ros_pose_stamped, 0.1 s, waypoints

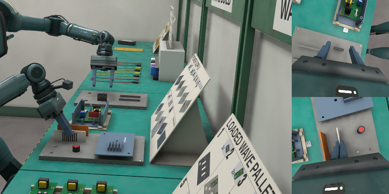R 439 -252 46, 53 -1 -85, 0 -100 1, 2. L 488 211 89, 2 -57 -82, -100 -5 0, 60. Base. Camera 674 -1444 508, 0 96 -27, 100 2 5
right_pose: {position: {x: 0.4388, y: -0.2524, z: 0.0465}, orientation: {x: 0.962, y: -0.001, z: 0.274, w: 0.004}}
right_gripper: {position: 0.0019}
left_pose: {position: {x: 0.4876, y: 0.2114, z: 0.0887}, orientation: {x: 0.690, y: -0.658, z: 0.217, w: 0.210}}
left_gripper: {position: 0.0600}
base: {forward: 0.0000, left: 0.0000, turn_left: 0.000}

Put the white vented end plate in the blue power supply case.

right_pose: {position: {x: 0.4385, y: -0.2530, z: 0.0468}, orientation: {x: 0.962, y: -0.002, z: 0.274, w: 0.004}}
right_gripper: {position: 0.0004}
left_pose: {position: {x: 0.4873, y: 0.2165, z: 0.0730}, orientation: {x: 0.676, y: -0.674, z: 0.211, w: 0.210}}
